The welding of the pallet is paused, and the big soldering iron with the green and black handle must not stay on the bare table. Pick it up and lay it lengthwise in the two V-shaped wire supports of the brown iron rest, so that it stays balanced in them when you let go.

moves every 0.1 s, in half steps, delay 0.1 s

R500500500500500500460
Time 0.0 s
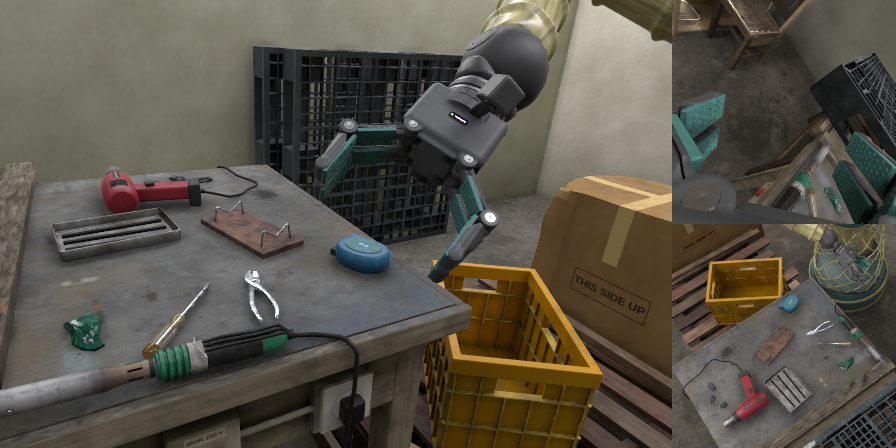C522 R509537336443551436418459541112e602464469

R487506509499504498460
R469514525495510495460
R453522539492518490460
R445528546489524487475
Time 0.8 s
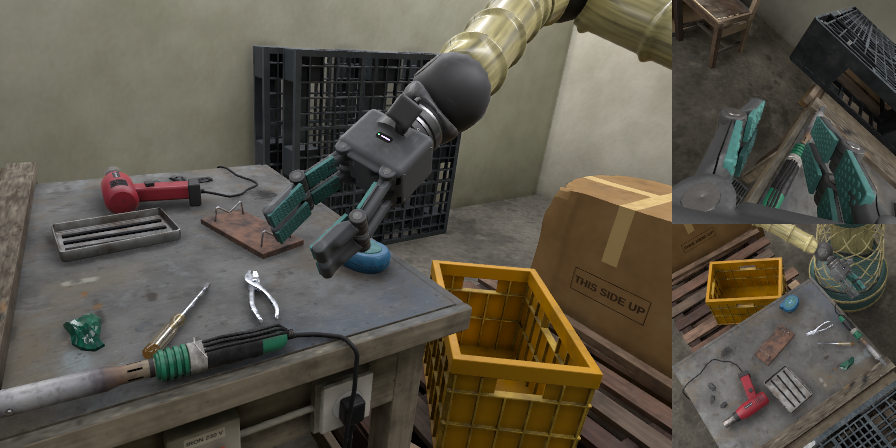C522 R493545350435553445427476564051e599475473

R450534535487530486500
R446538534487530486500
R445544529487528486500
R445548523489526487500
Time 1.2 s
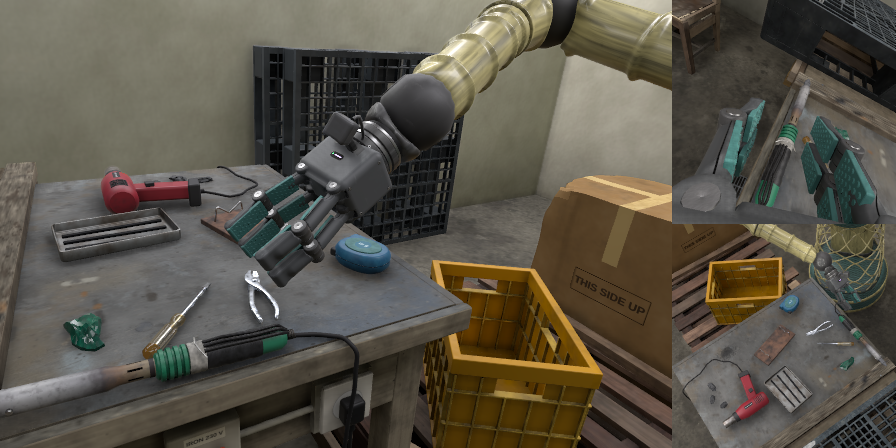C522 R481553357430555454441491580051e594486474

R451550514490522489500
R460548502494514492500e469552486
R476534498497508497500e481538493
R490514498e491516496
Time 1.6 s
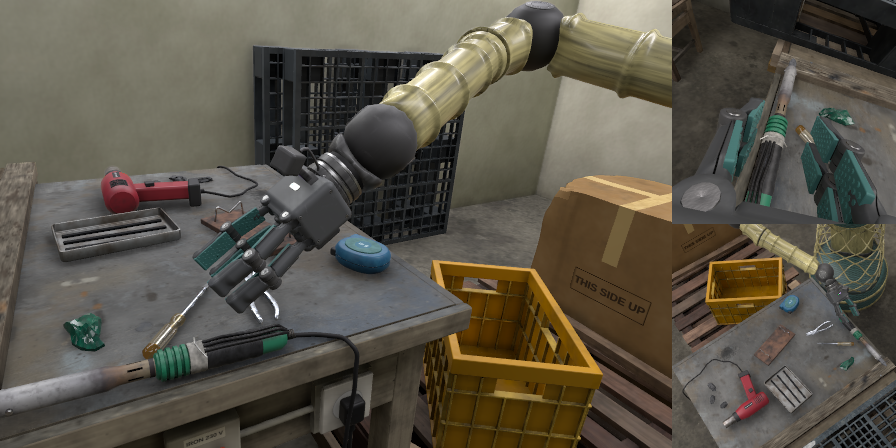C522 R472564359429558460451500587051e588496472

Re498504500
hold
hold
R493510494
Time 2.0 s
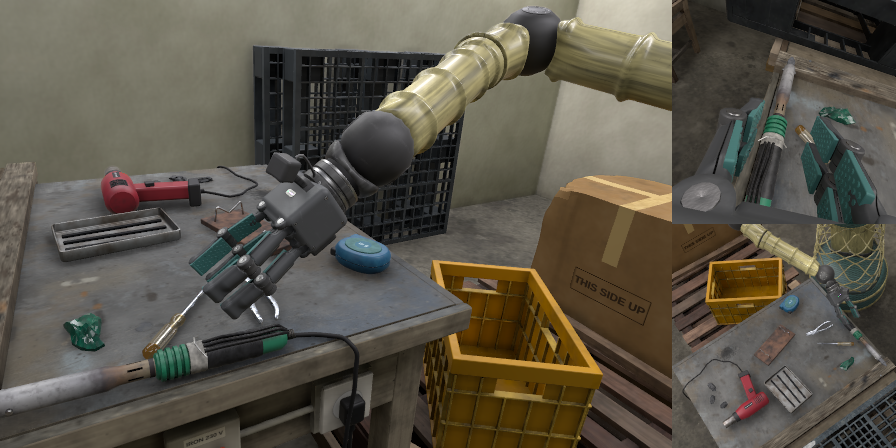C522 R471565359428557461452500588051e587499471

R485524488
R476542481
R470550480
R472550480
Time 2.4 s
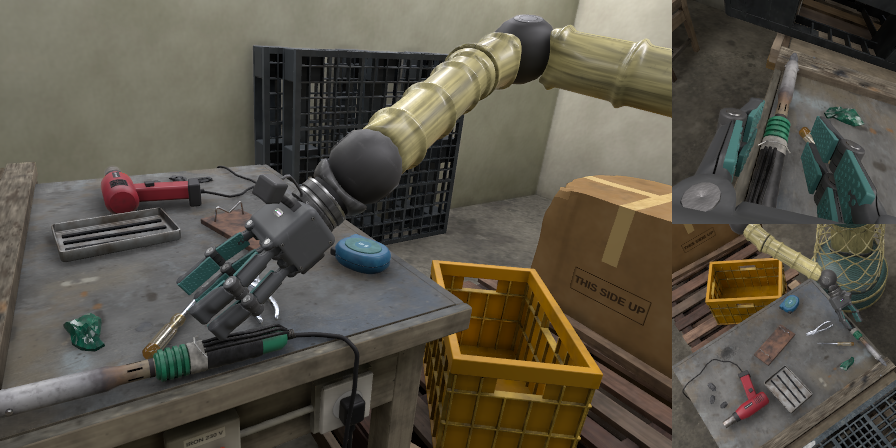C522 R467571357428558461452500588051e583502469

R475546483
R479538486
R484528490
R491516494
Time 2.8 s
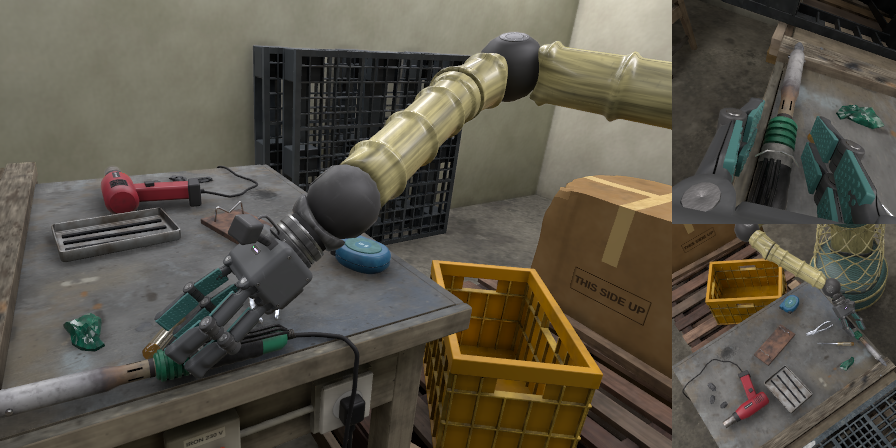C522 R462580353428558461452500588051e578510464

hold
R500500500
hold
R500500500500500500460
R500498500500500500460
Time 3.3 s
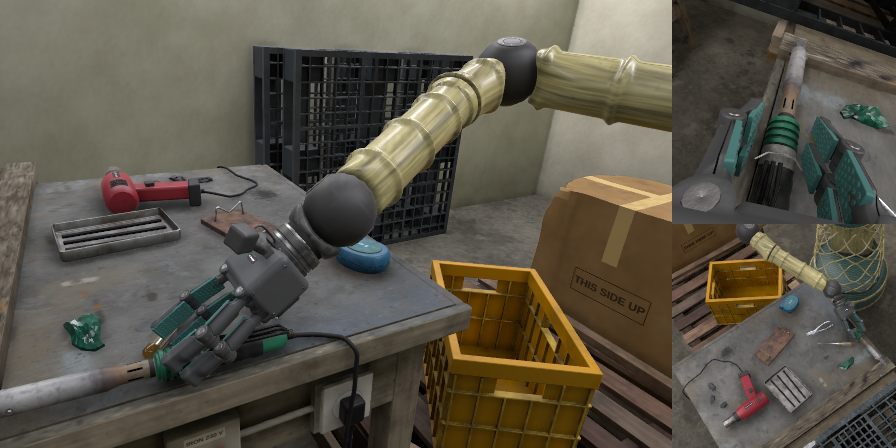C522 R461582353428557461452500588051e577512463

R500498500500500500460
R500500498500500500470
hold
R500486498
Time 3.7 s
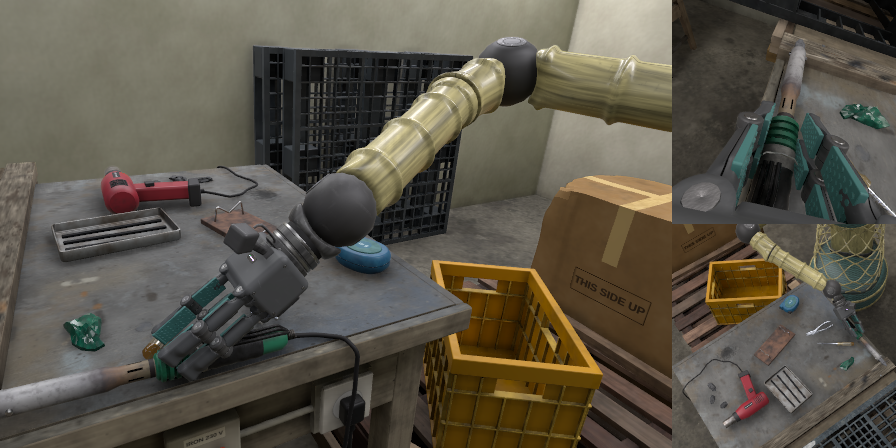C522 R461582353428557461452500588031e577512463

R500464500
R501438504
R505418514500504500500
R506410534500514498500
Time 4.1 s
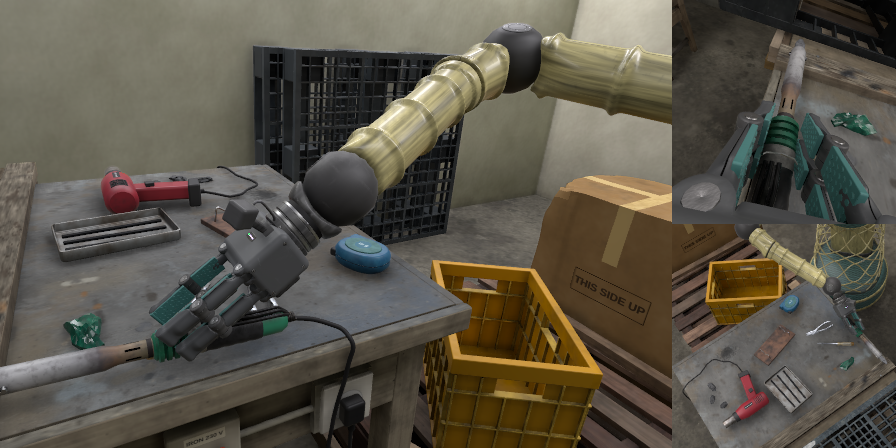C522 R461573354428557461452500588031e578506463

R506410557500524498500e533458525
R507424576500532500500e539470533
R509442587500536500500e536480530
R507458593500538500500
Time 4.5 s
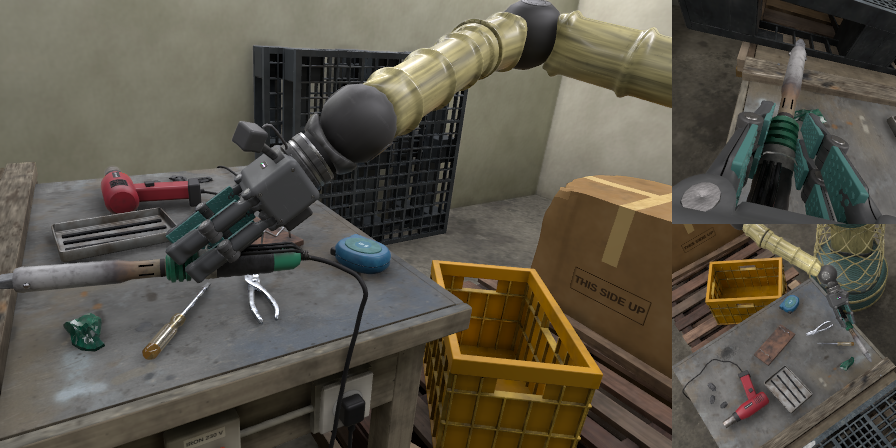C522 R463556367422558476470500595031e584496468

R510472591500540498500
R508480591500540498500
R508486589500538498500
R509492587499538498500
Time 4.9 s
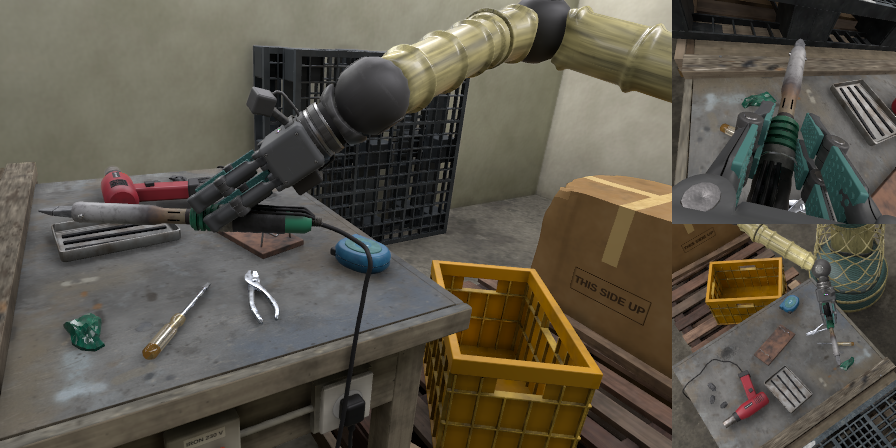C522 R464551386420559499499500600031e591493473

R509496585499538498500
R509498587500540498500
R511500587502540499500
R510502589500538498500
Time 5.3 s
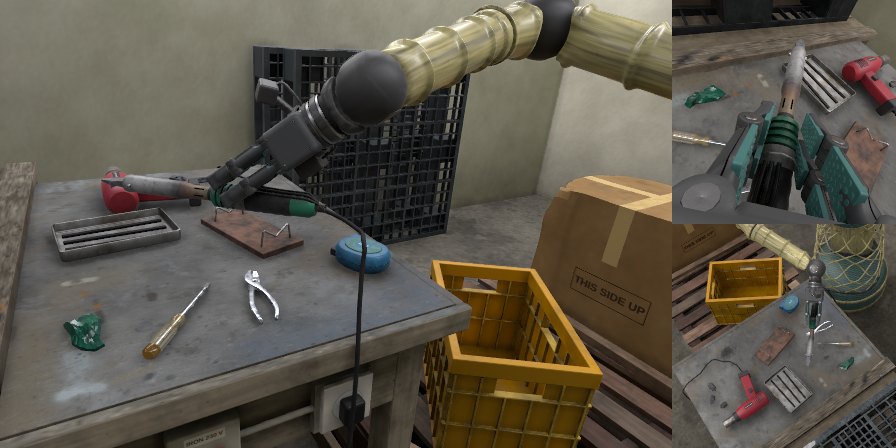C522 R466550405423561521528501596031e594492476

R510504591500538498500e510510511
R510510598500538498500e508514510
R511518600500538498500
R510528598500536500500
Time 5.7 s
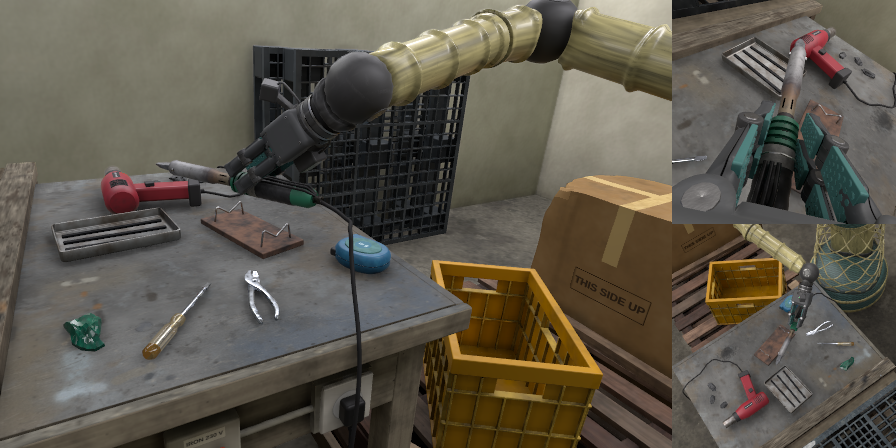C522 R468552425433562542553500585031e596493478

R511540587500532500500
R508550564500524498500
R505550536500512498500
R502534515502504500500
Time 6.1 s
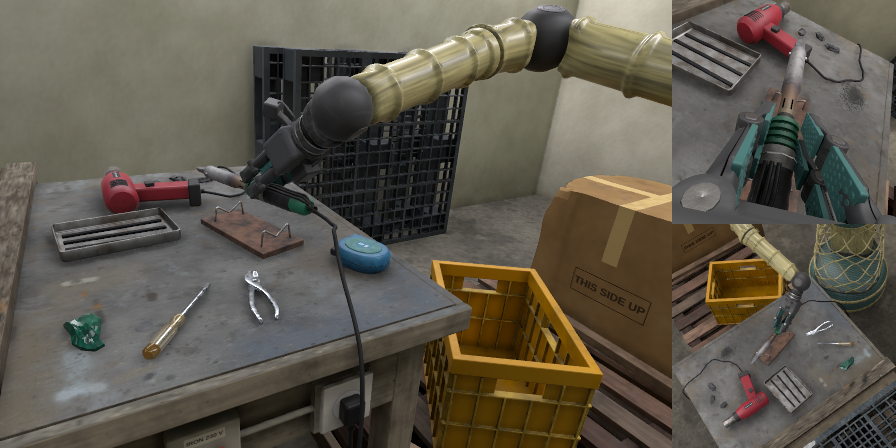C522 R470562442444563554570500572031e597497480

hold
R502500499
hold
hold
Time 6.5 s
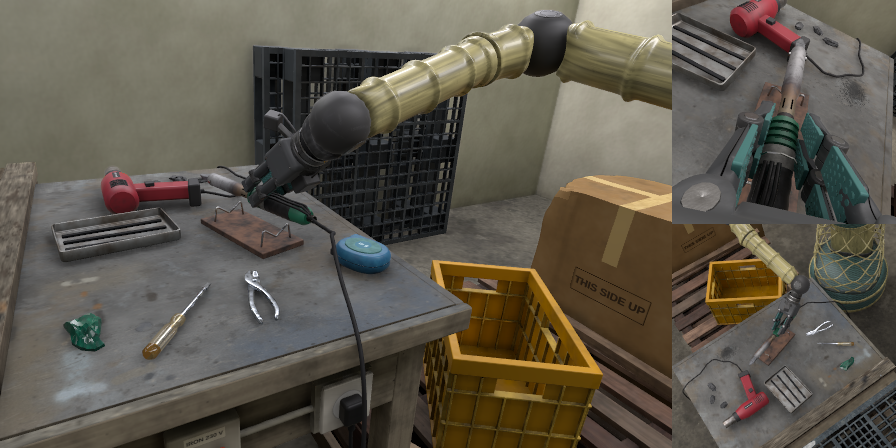C522 R470565443444562555570500571031e597499480

hold
hold
R500494498
hold
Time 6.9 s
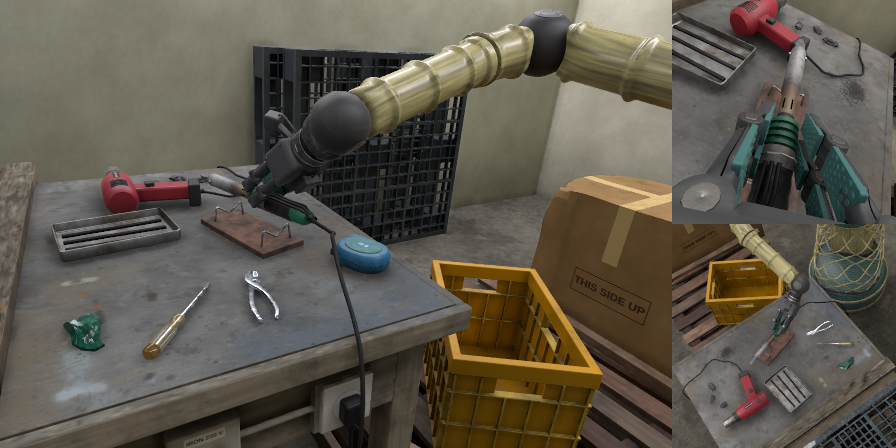C522 R470565443444562555570500571031e597499480

R500496498
hold
hold
hold
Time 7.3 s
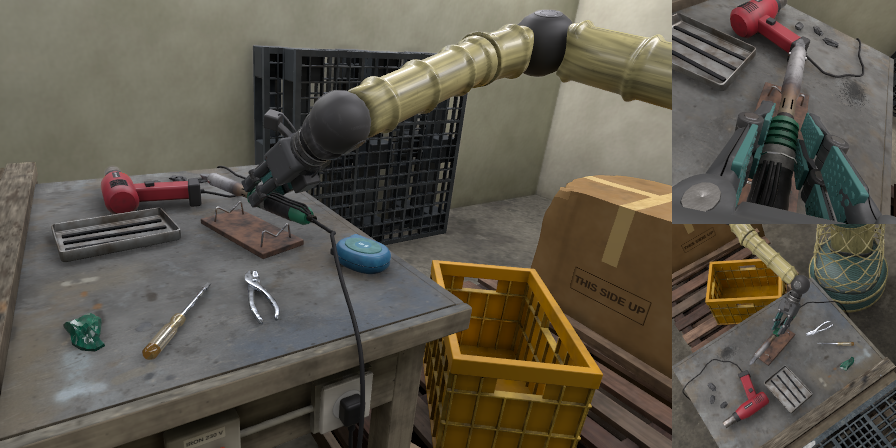C522 R470565443444562555570500571031e597499480

hold
hold
hold
hold
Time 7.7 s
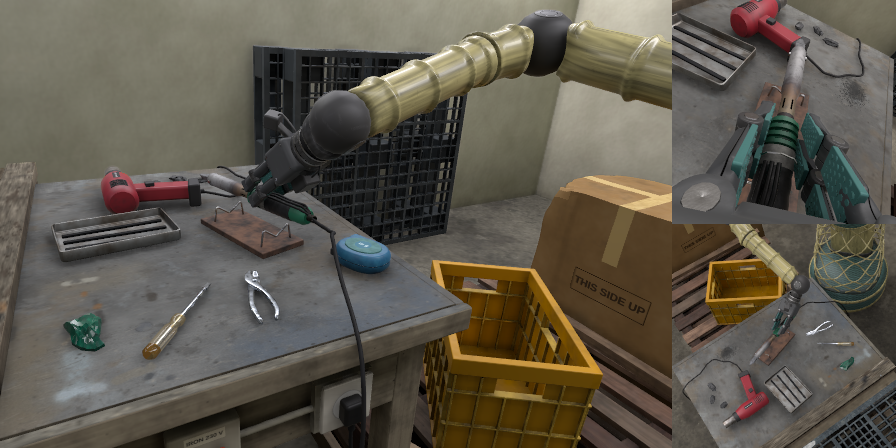C522 R470565443444562555570500571031e597499480

R500514500
R500532502
R501540504
R501534502
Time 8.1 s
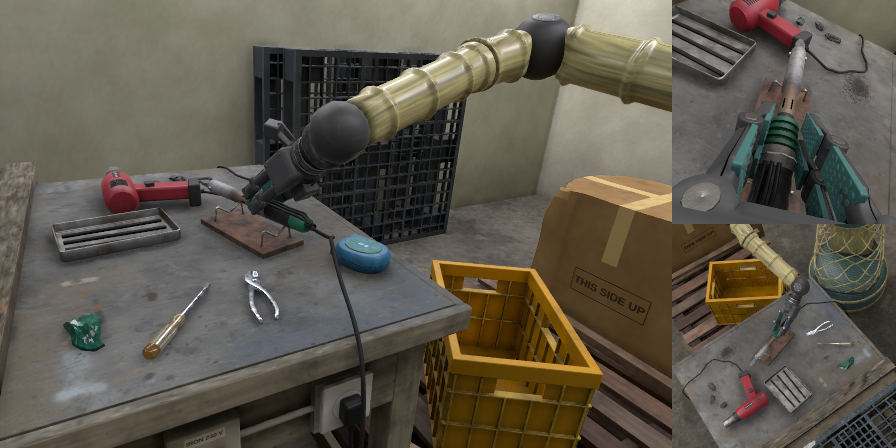C522 R470570444444562555570500571031e596501480

R502524499
R500514498
R500506498
hold
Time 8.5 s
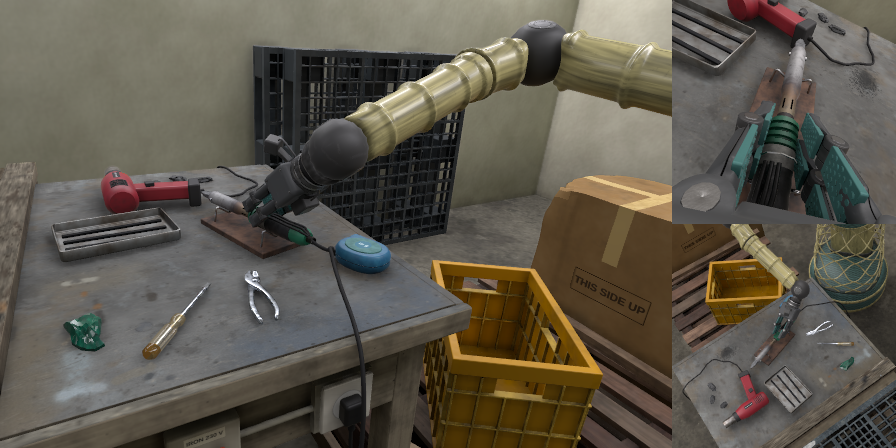C522 R470575444444562555570500571031e596503480

R500498498
hold
hold
hold
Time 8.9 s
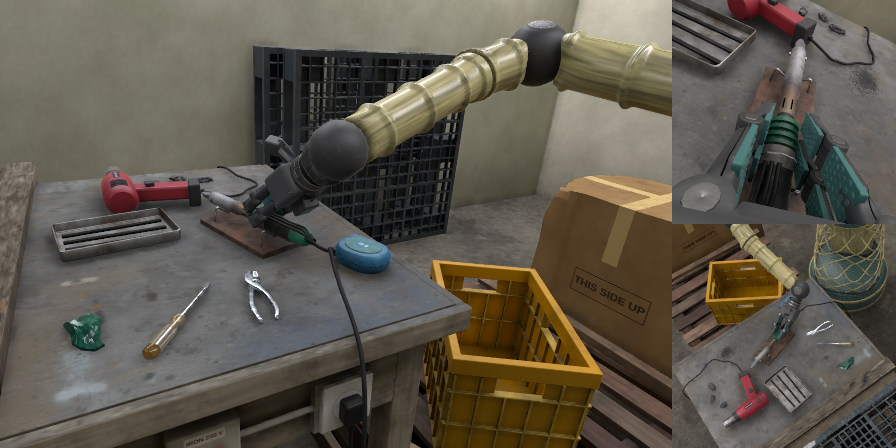C522 R470575444444562555570500571031e595504480

R500498500502500500540
R500500500500500500540
R500500500500500500540
R500500498500500500526
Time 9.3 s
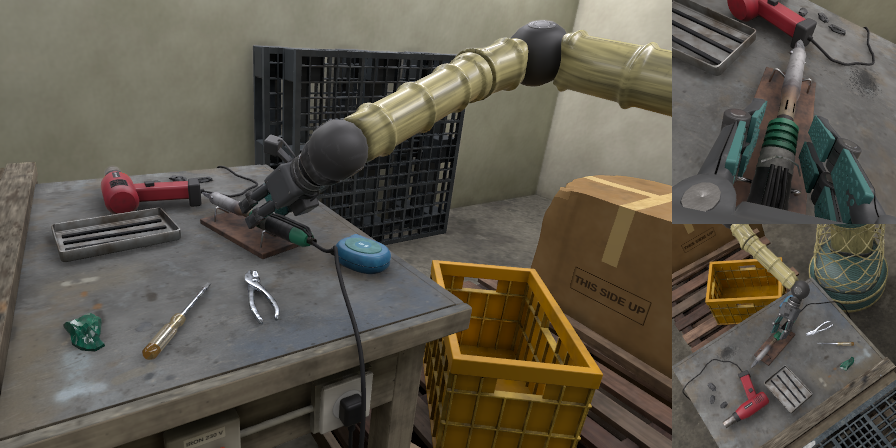C522 R470575444445562555570500571059e595504480

R500500498
R503486497
R508466492
R517444484
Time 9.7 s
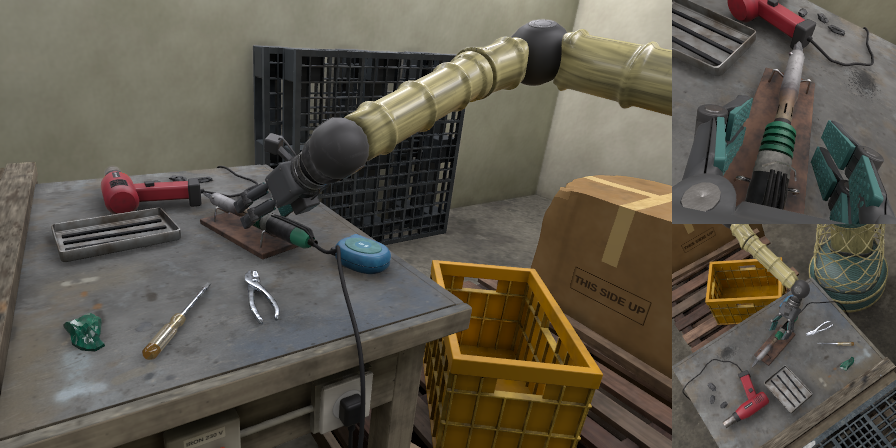C522 R470574444445562555570500571073e596503480

R523430475
R531424469e515466504
R536424464e512470501
R536436466e512470501
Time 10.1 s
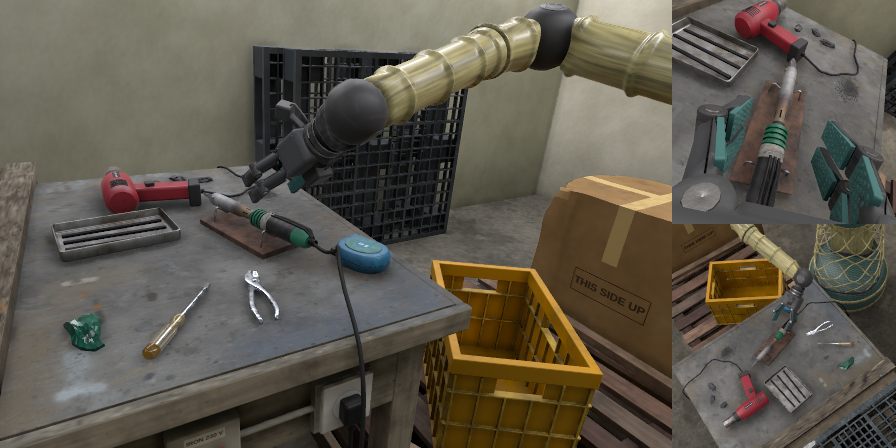C522 R476559438444562555570500571073e598496481

R531448469
R520468478
R509484490
hold
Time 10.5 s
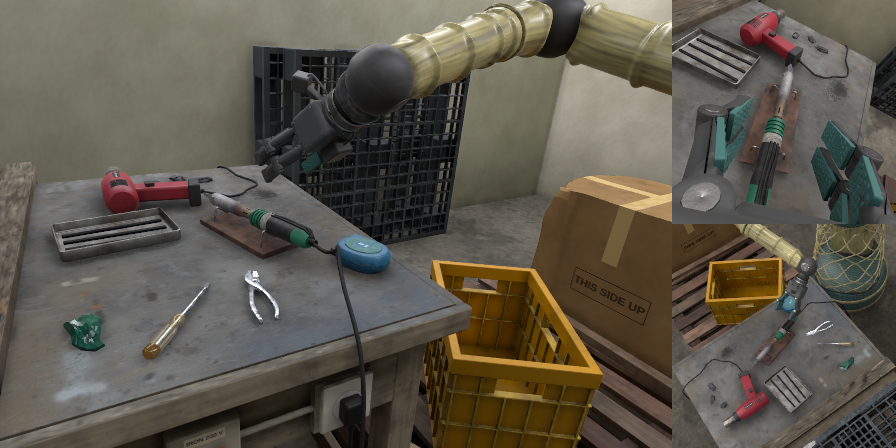C522 R481549432444562555570500571073e601491481

hold
hold
hold
hold
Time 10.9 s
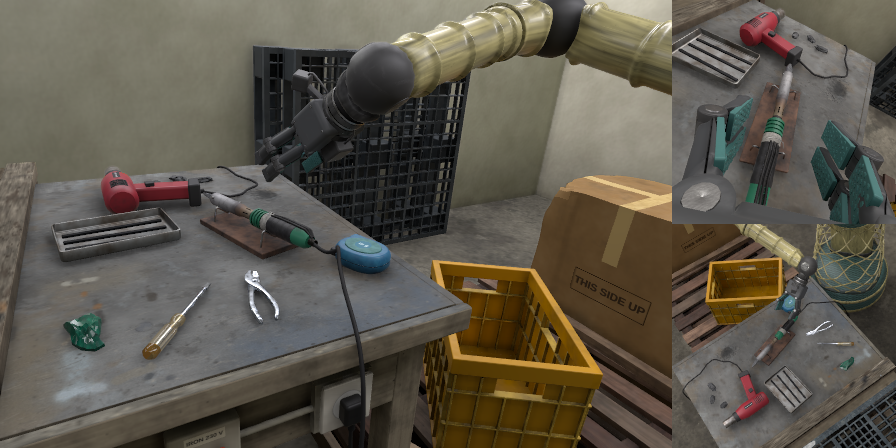C522 R481549432444562555570500571073e601490481

hold
hold
hold
hold
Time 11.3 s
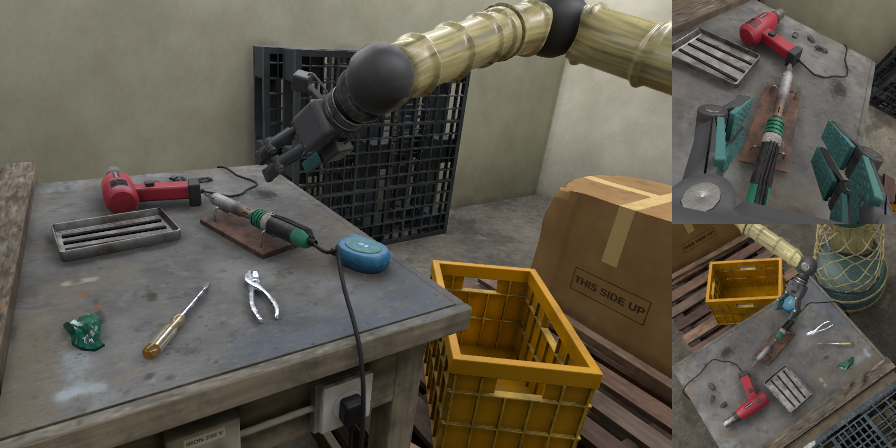C522 R481549432445562555570500571073e601490481

done
